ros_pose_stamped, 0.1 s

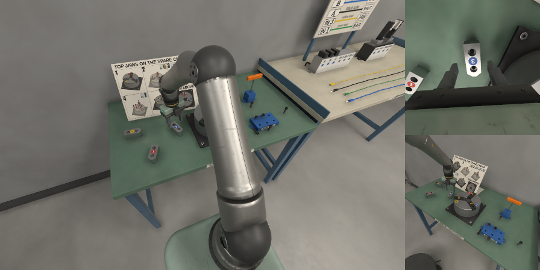R 610 40 875, 0 0 -100, 37 -93 0, 58. Camera 4 123 1487, 60 -23 -77, -36 -93 0
pose: {position: {x: 0.6103, y: 0.0401, z: 0.8747}, orientation: {x: -0.983, y: -0.186, z: -0.001, w: 0.000}}
gripper: {position: 0.0583}

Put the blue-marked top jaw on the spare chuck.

pose: {position: {x: 0.6099, y: 0.0392, z: 0.8677}, orientation: {x: -0.983, y: -0.186, z: -0.001, w: 0.000}}
